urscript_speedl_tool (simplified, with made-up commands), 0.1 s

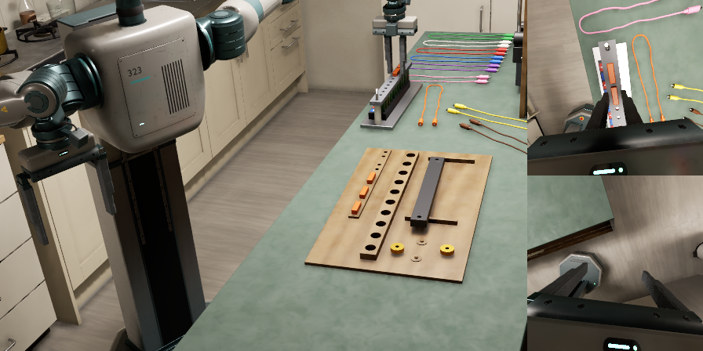R -429 692 1203, 0 100 0, -79 0 -62, 128. L 321 855 2243, 0 100 0, 91 0 -42, 29. Base. Camera 960, -5 47 88, 99 11 0

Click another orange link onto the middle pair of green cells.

right: speedl(in_tool([0.000, 0.000, 0.000, 0.00, 0.00, 0.00]), a=5)
right: rq_move(0)
left: speedl(in_tool([0.003, 0.003, -0.076, 0.00, 0.00, 0.00]), a=5)
left: rq_move(198)
set_base([0.000, 0.000, 0.00])
